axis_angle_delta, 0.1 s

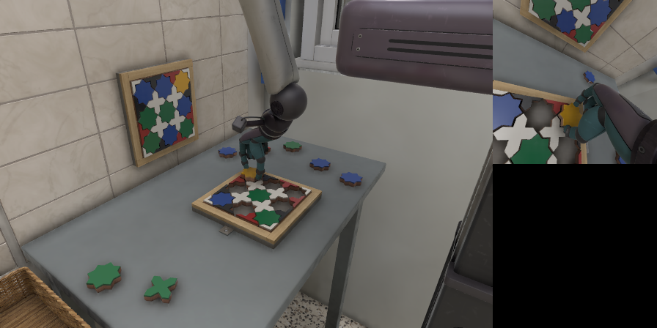R 414 -60 46, 0 0 -100, 92 -38 -1, 27, tips 15 17 124, 15 73 126, 6 45 63, -10 43 56, -22 42 51. Base. Camera -7 540 449, 52 -71 -47, -81 -59 -1

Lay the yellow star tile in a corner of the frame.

position: 0.0 0.0 -0.2; gripper: 1.2; thumb: 0.1 1.6 -0.2; index: 0.2 -1.6 -0.3; middle: 0.0 0.0 0.0; ring: 0.0 0.0 0.0; little: 0.0 0.0 0.0
